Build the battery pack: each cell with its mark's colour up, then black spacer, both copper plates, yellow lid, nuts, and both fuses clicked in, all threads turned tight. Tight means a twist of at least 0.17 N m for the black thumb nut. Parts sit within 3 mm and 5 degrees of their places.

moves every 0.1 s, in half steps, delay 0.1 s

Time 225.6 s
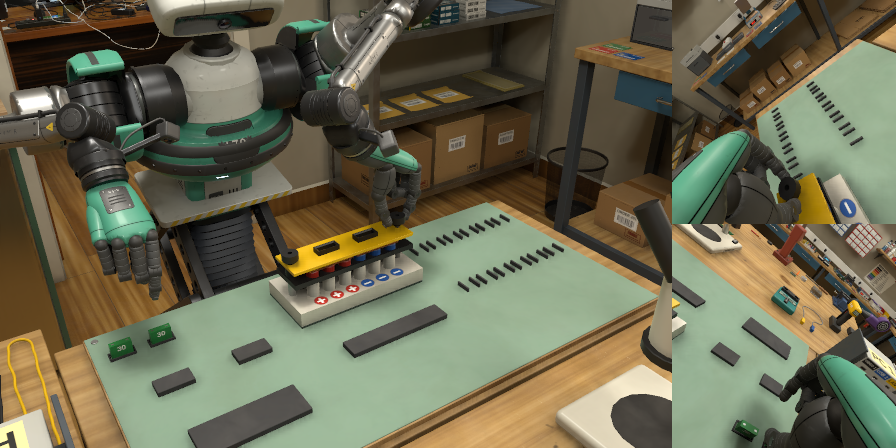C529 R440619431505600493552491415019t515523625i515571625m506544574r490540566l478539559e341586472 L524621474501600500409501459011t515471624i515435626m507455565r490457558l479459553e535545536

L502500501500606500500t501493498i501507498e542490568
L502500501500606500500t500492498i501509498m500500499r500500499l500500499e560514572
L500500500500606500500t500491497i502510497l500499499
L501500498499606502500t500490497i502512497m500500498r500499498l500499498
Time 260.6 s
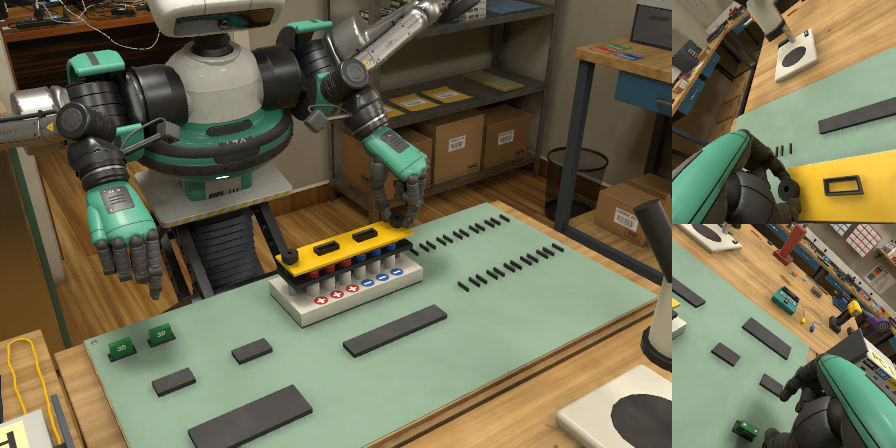C529 R440619431505600493552491415019t515523625i515571625m506544574r490540566l478539559e341587472 L524621474500600501429499570008t515470624i515437625m507456566r491460558l479460553e556554563

L497498501497604501500i503517495m500499498r499499499l500499498
L497498501499602502500e525550557
L497498501500596500500i503517494m500499498r499499499l500499499
L497498501500592500500
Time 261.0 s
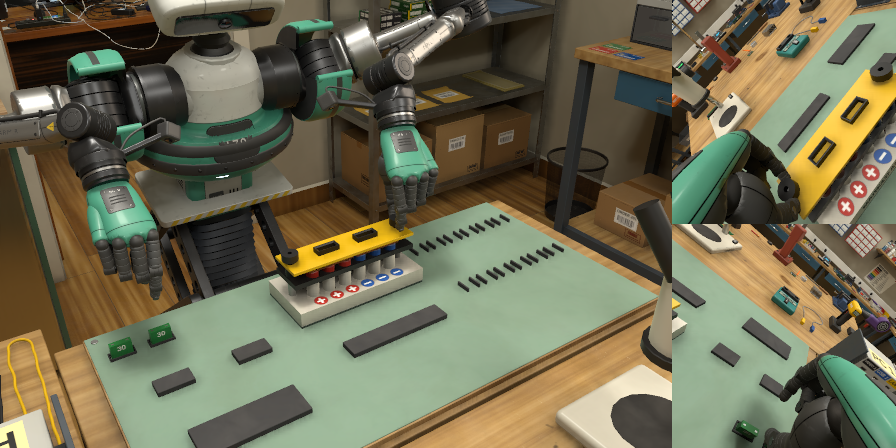C529 R440619431505600493552491415019t515523625i515571625m506544574r490540566l478539559e341587472 L524621474500600501495499600009t515470624i515437626m507455564r490459557l478459551e562565575

L497498501499594502500e519562494
L499498502499596502500r500499499
L501500503499600502500
L499498502500604500500
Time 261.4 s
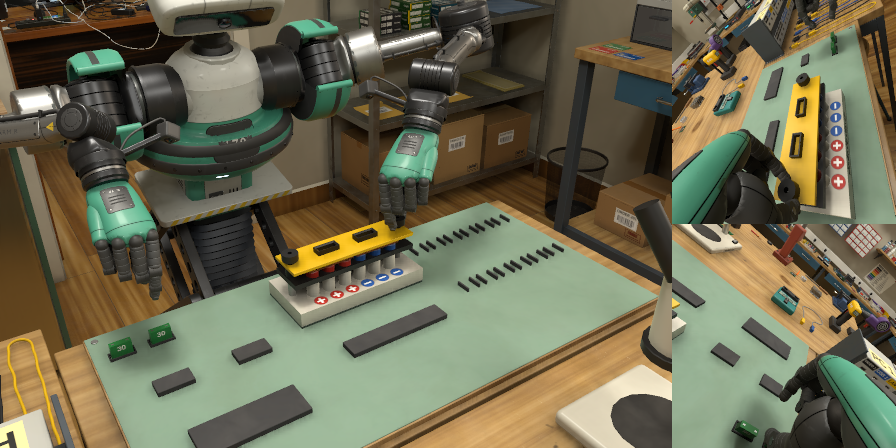C529 R440619431505600493552491415019t515523625i515571625m506544574r490540566l478539559e341586472 L524621473500600500559500581009t515470624i515438625m507455562r490458556l478458551e564575571

L499498502500604500500
L499498502500604500500
L499498502500604500500e479502411
L499498502500602500500
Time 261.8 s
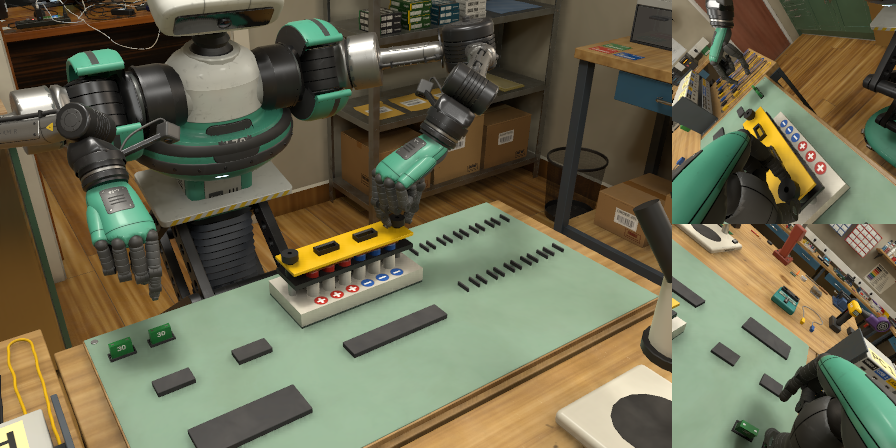C529 R440620431505600493552491415019t515523625i515571625m506544574r490540566l478539559e341586472 L523621473500600500598500519009t515471624i515438625m507455562r490458556l478458551e562578554

L499498502500574500500
L499498502500534500500
L501498503
hold
